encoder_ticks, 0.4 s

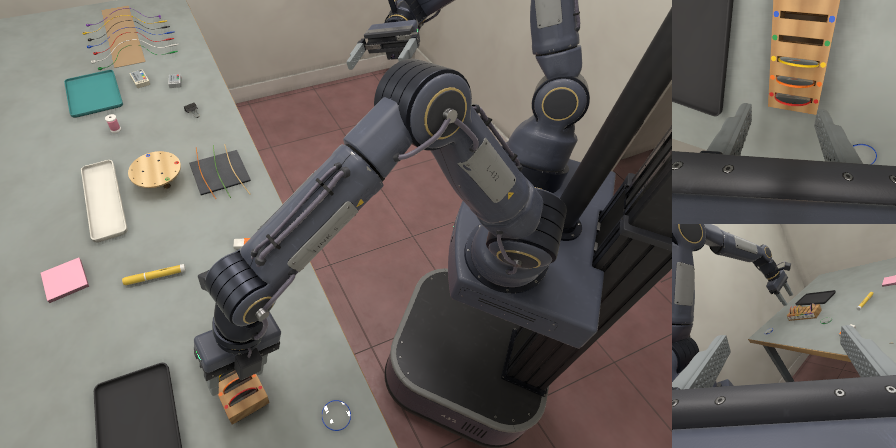R joints 1 27 -8 104 69 84 68, 444 -61 1077, -2 100 -7, 94 -1 -33, 110. L joints 4 34 -62 83 23 51 82, 396 598 910, 10 17 -98, -54 -82 -20, 62. Torso joints 466. Camera 154 777 1609, 26 -58 -78, -90 -43 2
2059,2354,1952,3227,2828,3002,2823,110,2098,2438,1346,2991,2306,2627,2984,62,466

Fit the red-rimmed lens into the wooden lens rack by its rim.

2059,2355,1952,3226,2828,3002,2823,110,1858,2301,1199,3181,2227,2379,3028,62,466
